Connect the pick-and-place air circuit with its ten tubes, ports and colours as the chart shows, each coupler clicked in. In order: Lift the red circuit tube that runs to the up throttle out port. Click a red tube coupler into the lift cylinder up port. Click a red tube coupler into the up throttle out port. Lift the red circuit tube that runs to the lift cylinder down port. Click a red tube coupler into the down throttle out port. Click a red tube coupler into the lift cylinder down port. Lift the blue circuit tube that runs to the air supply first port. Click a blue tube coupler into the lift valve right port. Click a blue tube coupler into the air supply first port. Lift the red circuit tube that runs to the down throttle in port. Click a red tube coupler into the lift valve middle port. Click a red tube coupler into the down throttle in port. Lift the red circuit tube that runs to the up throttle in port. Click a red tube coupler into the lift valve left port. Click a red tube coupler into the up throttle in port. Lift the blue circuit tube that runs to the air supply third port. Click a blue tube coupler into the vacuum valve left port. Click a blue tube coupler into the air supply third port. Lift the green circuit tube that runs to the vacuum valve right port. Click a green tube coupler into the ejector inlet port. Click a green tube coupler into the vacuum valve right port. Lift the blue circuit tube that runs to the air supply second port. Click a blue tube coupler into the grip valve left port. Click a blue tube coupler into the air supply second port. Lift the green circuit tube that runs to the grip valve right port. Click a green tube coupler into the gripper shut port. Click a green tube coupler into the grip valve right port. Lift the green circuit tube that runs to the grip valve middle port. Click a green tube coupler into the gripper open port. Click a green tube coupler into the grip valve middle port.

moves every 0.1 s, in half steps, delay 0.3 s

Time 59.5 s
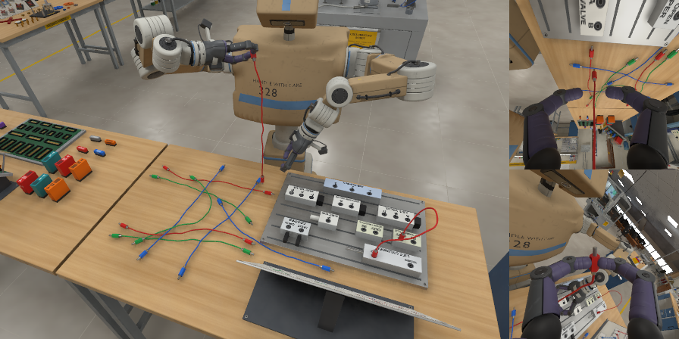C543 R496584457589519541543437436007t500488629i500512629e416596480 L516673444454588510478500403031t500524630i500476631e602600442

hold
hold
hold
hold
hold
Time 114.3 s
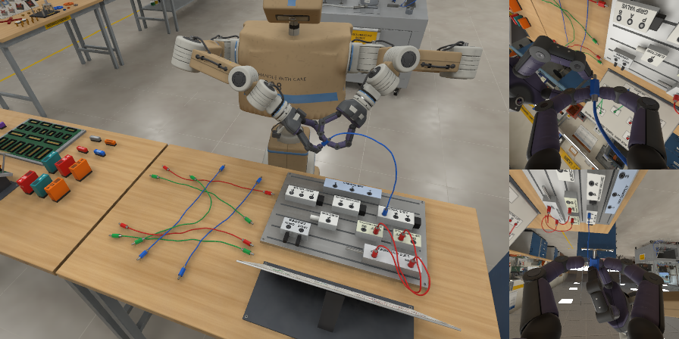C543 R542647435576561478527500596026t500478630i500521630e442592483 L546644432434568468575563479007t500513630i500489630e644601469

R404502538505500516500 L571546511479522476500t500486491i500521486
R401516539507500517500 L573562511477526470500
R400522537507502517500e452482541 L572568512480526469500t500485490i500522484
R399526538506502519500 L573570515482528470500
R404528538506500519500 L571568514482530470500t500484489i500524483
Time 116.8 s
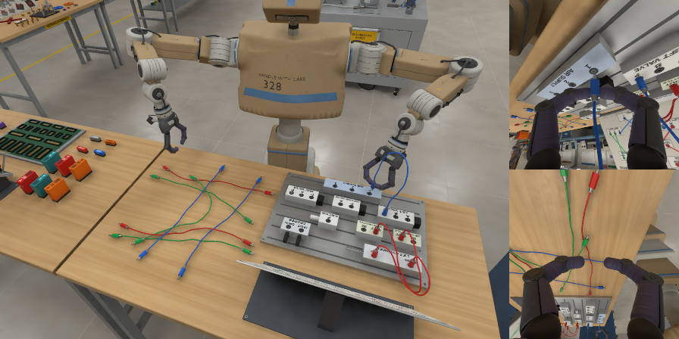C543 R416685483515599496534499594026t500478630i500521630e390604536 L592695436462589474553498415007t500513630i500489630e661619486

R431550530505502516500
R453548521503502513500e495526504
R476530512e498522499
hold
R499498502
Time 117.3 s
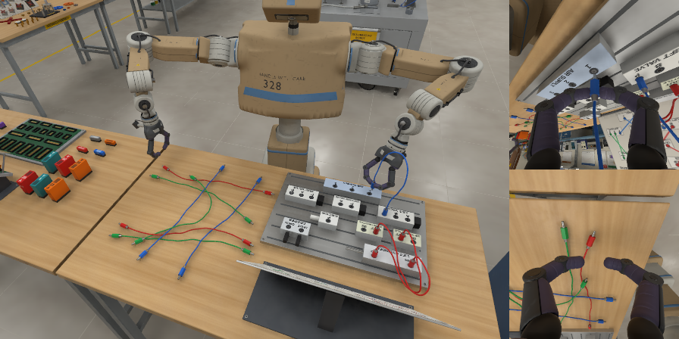C543 R396698491502600500536499593026t500478630i500521630e389610540 L592695436462589474553497415007t500513630i500489630e661619485

hold
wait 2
R498496499 L502498501
hold
R498496499
R499496502
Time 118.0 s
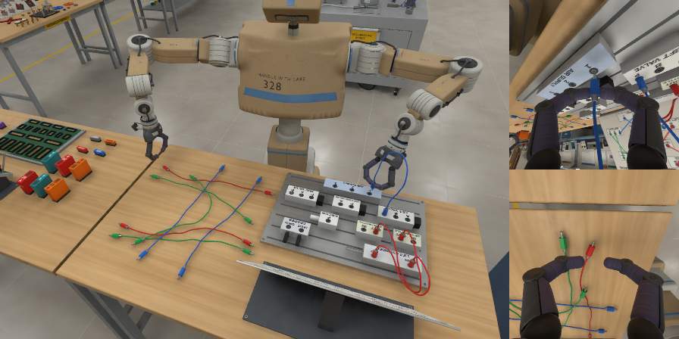C543 R395699491501600500536500593026t500478630i500521630e388611541 L592695436462589474553497415007t500513630i500489630e661619485

hold
hold
R505518498500520500500 L497508501503500504500
R512540495502540501500e500512478 L494516499505500507500
R513546493501548503500e502520474 L495516497504500506500
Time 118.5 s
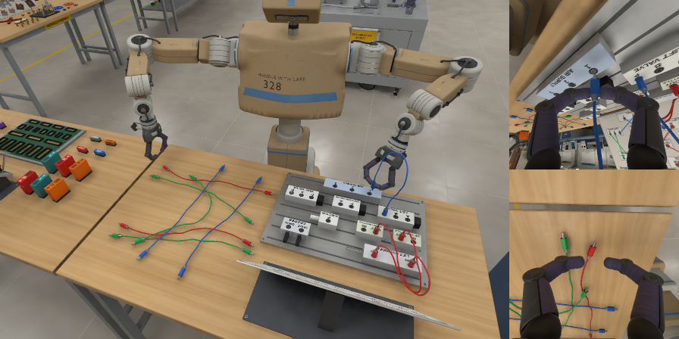C543 R395699491501600500536500593026t500478630i500521630e388611541 L592695436462589474553497415007t500513630i500489630e661619485

R512546495499546502500e501526480 L498510499e497498496
R507544499498528499500e500526487 L499506502
R504540502498510499500e499522488 L499502502
R501530503e502518492 L501506503
R501520503 L502506501
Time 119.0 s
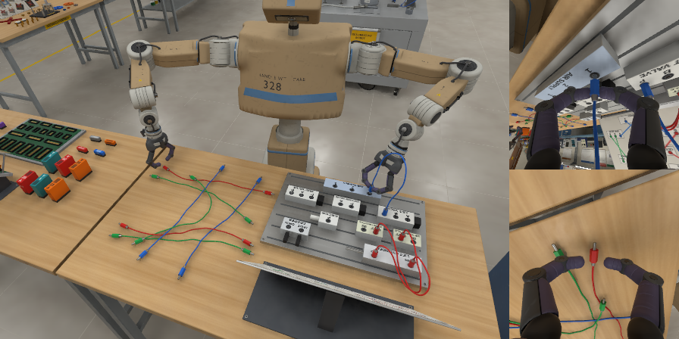C543 R397711489500600501566500575026t500478630i500521630e389616535 L591699436459588476553502415007t500513630i500489630e661620484

R502512501 L501504503
R501508503
hold
Rt500500501i500500501
hold
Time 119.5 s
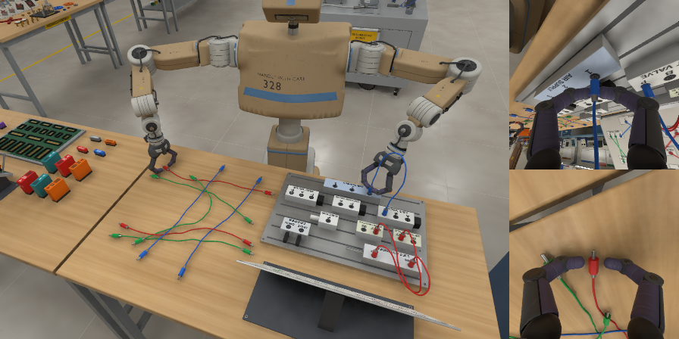C543 R397717489500600500567500574026t500479629i500521630e389619534 L590700436459588476553501415007t500513630i500489630e660620484

Ri500500502
Rt500504501i500496501 L501504503
R502500501 L502510501503500499500
R503498499t500504501i500496501 L502516501505500498500
Rt500503501i500496501 L501516503504500497500
R502502501i500496501 L501518503
Rt500502500i500495500 L501520503
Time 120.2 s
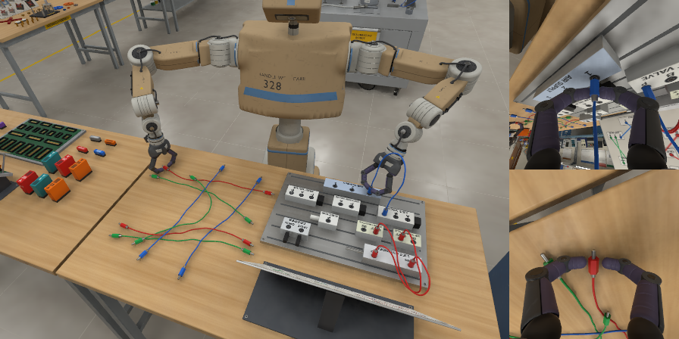C543 R397717489500600500567500574019t500482630i500518630e389619534 L590701435459588477553503415007t500513629i500489630e660621483

Rt500503500i500496500 L501522503
Ri500499501
Rt500504498i500492496 Li500526482
Rt500509494i500483490 L502508505
R501500503t500514491i500476484 L502502505
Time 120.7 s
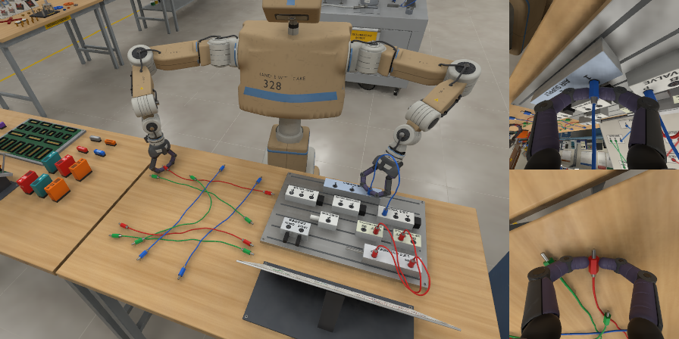C543 R398717489500600500567500574012t500485629i500514630e389619534 L590703435460589477553502415008t500513628i500488630e659621482

R501492503i500478486 L503498504
R501482503t500514492i500477486 L503496504
R501478503t500515492 L502496505
R503476504i500478485 L503496504
R501468503 L503496504
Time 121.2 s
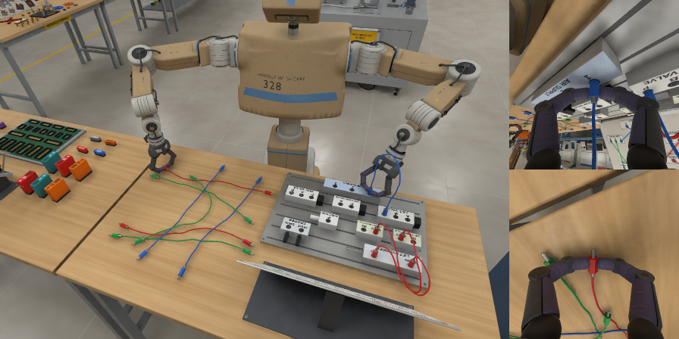C543 R397716489500600500567500574007t500487628i500510629e389619535 L590703435460589478553503415007t500513629i500489630e659621482

R501462503
R502472501
hold
hold
hold
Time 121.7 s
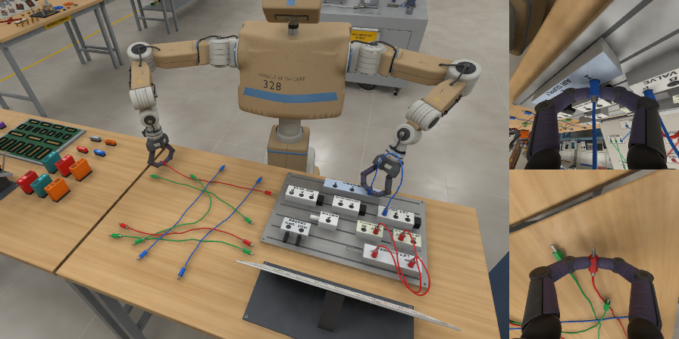C543 R398709489500600500567500574006t500488629i500511630e388617537 L590703436460589478553503415007t500513629i500489631e659621483

R515488488497518492500 Lt500487492i500520487
R531478471494536481500 Lt500496497i500508496
R540472462492544476500 Lt500501500i500499500
R542468458492548471500 L503494504t500503500i500497500
R543462459494550468500 L513476509t500505500i500495500
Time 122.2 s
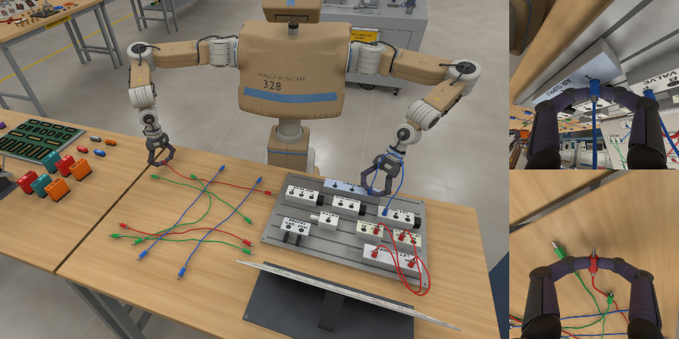C543 R401707486506600498576497565006t500488629i500511630e389617536 L591703436460589478553503415007t500513629i500489631e659621483

R543458459496548469500 L526454515500502500500t500512501i500487499
R542454458499548468500 L539432525500506500500t500508501i500490500
R541452460500546464500 L535422527500512500500t500504500
R540446462503544463500 L490428524500518500500i500498500
R541440460505544460500 L437438517500524500500
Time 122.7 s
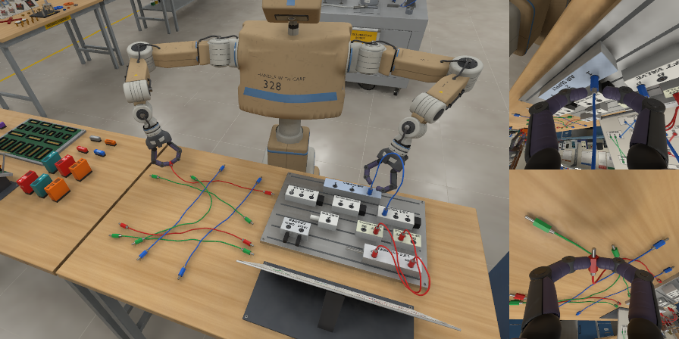C543 R413697473529594485593475526006t500488629i500511630e389616536 L596694439460589478551502414029t500524631i500478631e663619489

R538436461508540459500e500492496 L404454512500526500500
R536432465509538460500e501490498 L394466509500524500500e449466420
R538424470511538456500 L390470509500524500500
R536422474514534455500 L392474510499522502500
R534418477517530455500 L394476509499522502500
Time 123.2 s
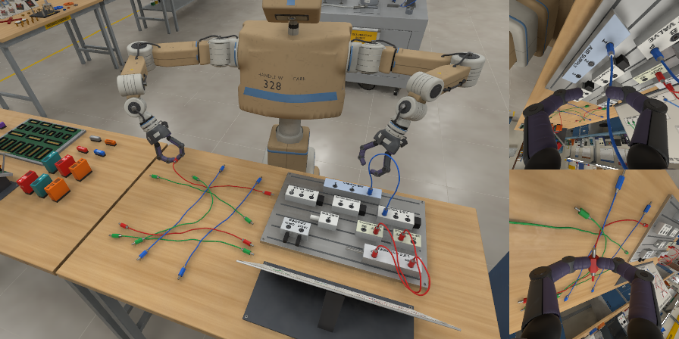C543 R424681462553581474581443488006t500488629i500511630e389615536 L580680443456589486533502406031t500524630i500477631e657612480

R532414481519528454500 L395478507499524502500
R530408486522524453500 L393478506499524502500e407476441
R530404490523522451500 L391478507499522502500e403476448
R527402496525516452500 L393480506499522502500e401484456
R523398503529512452500 L393482508499522502500e398488463
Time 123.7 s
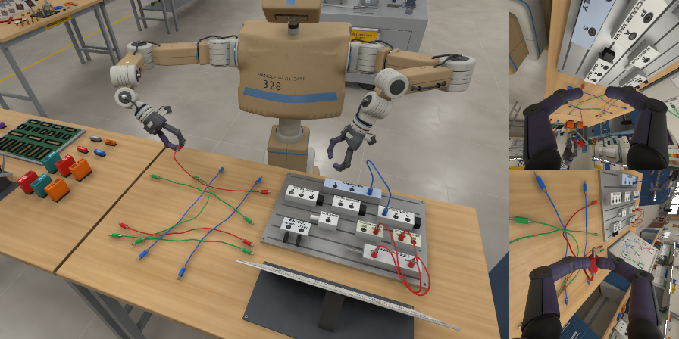C543 R433658455574559467544421457006t500488629i500511630e389614536 L550674445454589496512501401031t500524630i500477631e635605461

R520396508531508453500 L392486505497522501500e393486472
R519398516533504454500 L393490506497522501500
R515402523534498457500 L409502507496518503500
R511406526532496465500 L431512507498512504500
R509414518520496479500 L464512504499506502500
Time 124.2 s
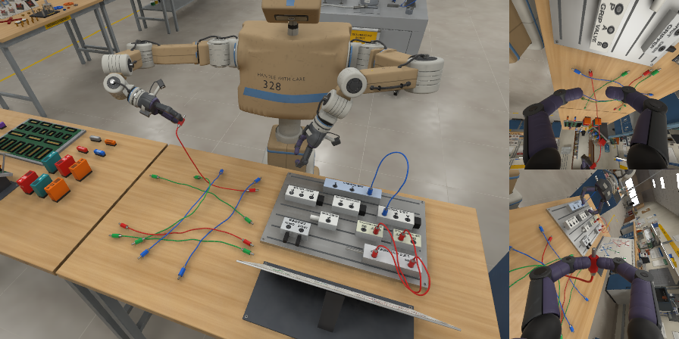C543 R439630456590532471504426433006t500488629i500511630e389614537 L521670447455589505491501400031t500524630i500477631e606601452

R507426508i500477483e503474486
R507436504e506470485
R505448503e505472489
R504458502e506476488
R502464501
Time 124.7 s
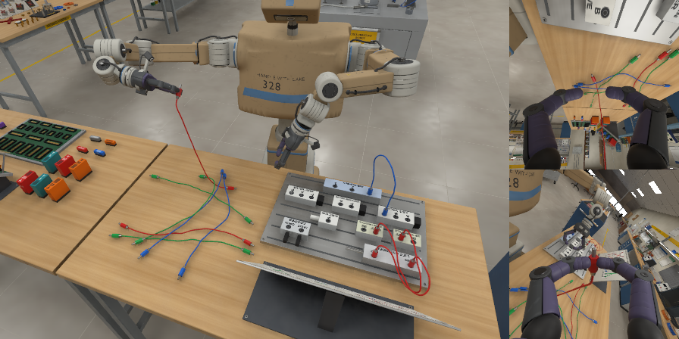C543 R440609460595520477494438422006t500488629i500511630e390609534 L511673448454589507485500401031t500524630i500477631e597602452

R504472502
R505476503
R505478503
R505480503
R505480503
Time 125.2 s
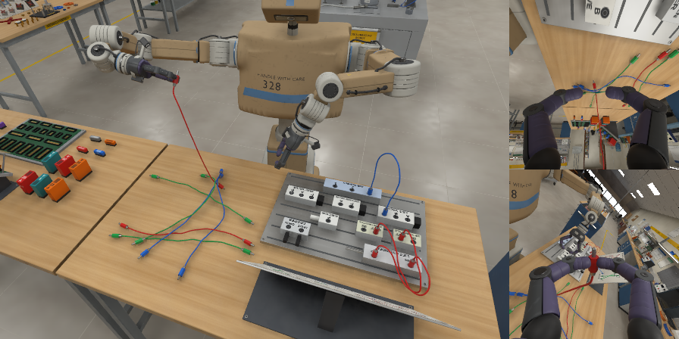C543 R440601460595520477494438422006t500488629i500511630e391604532 L511673448454589507485500401031t500524630i500477631e597603452

R510476503500498500500
R538468501500492500500
R569462502500482500500
R585458501500478500500
R585458501500478500500
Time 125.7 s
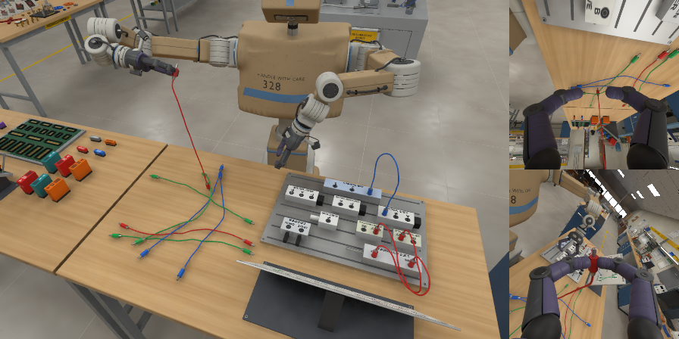C543 R443595460596520479496438422006t500488629i500511630e392601530 L511673448454589507485500401031t500524630i500477631e597602452

R584462503501478498500
R581468504499478497500
R585480501498478499500
R585492501498478499500
R583498500501478498500
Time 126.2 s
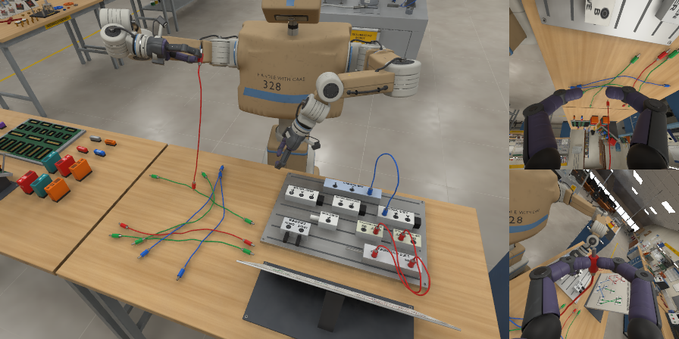C543 R464585460598520500512438423006t500488629i500511630e399597516 L511673448454589507485500401031t500524630i500477631e597602452

R583498500501478498500
R583498500500478500500
R576498501498482499500
R548498502498490499500
R519498503500496500500
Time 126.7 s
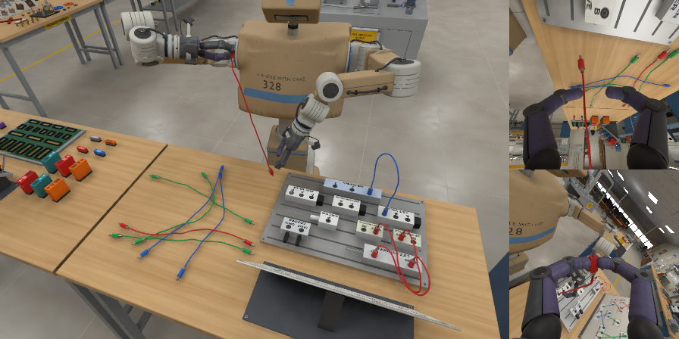C543 R486584459596520520528438427006t500488629i500511630e411595501 L511673448454589507485500401031t500524630i500477631e597602452

hold
hold
hold
hold
R504498505
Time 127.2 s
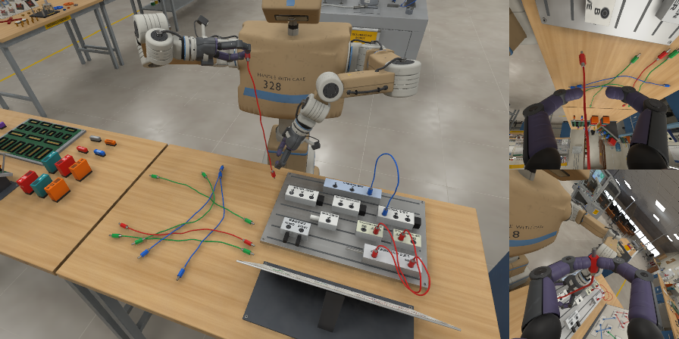C543 R492584459595520525532438429006t500488629i500511630e415595498 L511673448454589507485500401031t500524630i500477631e597602452

R506498505
hold
L504496502
hold
hold
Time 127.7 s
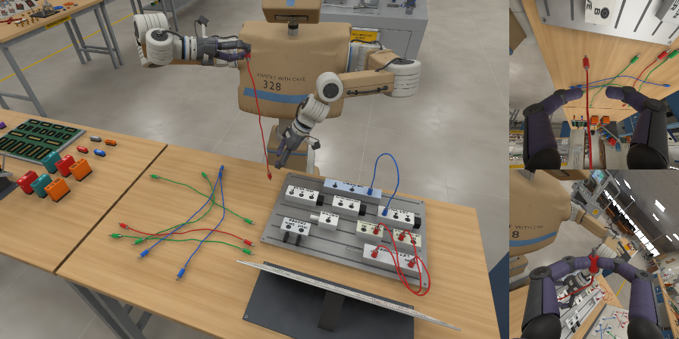C543 R493584459595520525532438429006t500488629i500511630e414595498 L511673448454589507485500401031t500524630i500477631e597602452

hold
hold
hold
hold
hold
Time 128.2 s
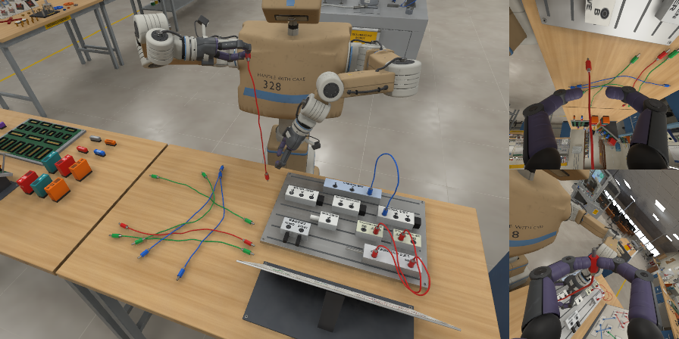C543 R493584459595520525532438429006t500488629i500511630e414595498 L511672448454589507485500401031t500524630i500477631e597602452

hold
hold
hold
hold
hold
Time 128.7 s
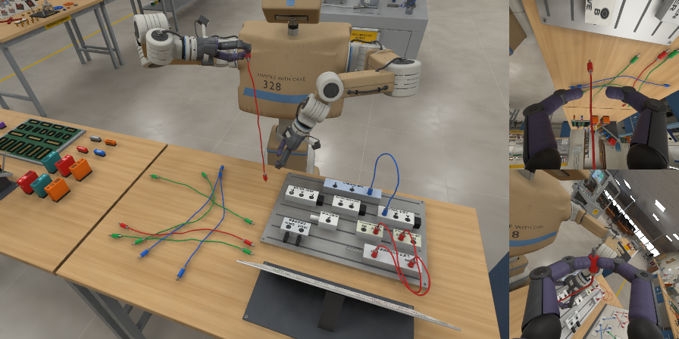C543 R493584459595520525532438429006t500488629i500511630e414595498 L511672448454589507485500401031t500524630i500477631e597602452

hold
Rt500514491i500477481
hold
hold
hold
